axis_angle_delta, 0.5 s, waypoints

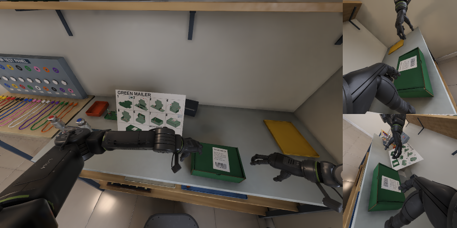R 291 -365 172, 9 10 -99, 69 71 14, 74, tips 12 -4 104, 20 82 106, 6 83 105, -8 34 55, -18 33 50. L 355 -87 162, 3 -8 -100, -35 93 -8, 75, tips 13 4 104, 18 -83 106, 4 -83 105, -11 -84 102, -24 -83 88. Base. Head 0 45. Camera 132 0 644, 71 0 -71, 0 -100 0

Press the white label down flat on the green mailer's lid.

right position: 4.9 5.0 -4.7; rotation: -0.52 0.35 0.78 25.8; gripper: 7.4; thumb: 0.0 -0.1 0.0; index: 0.0 0.0 0.0; middle: 0.0 0.0 0.0; ring: 0.0 0.0 -0.1; little: 0.0 0.1 -0.1
left position: 4.8 -9.6 -4.6; rotation: 0.50 0.14 -0.85 19.3; gripper: 7.4; thumb: 0.0 0.0 0.0; index: 0.0 0.0 0.0; middle: 0.0 0.1 0.0; ring: 0.0 0.0 0.0; little: 0.0 0.0 0.0
base: 0.0 0.0 0.0
